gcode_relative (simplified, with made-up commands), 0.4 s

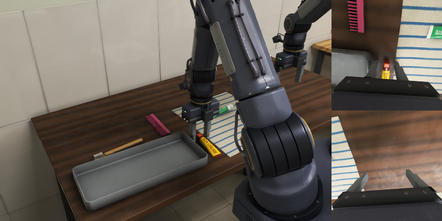R 460 -279 83, 0 0 -100, 0 -100 0, 110. L 412 140 19, 0 0 -100, 2 -100 0, 43. Base. Camera -273 611 603, 77 -39 -51, -47 -88 -3

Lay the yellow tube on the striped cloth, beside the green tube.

T2 G91 G1 X0.4 Y0.6 Z-0.6 A0.0 B0.0 C0.0 S14.7
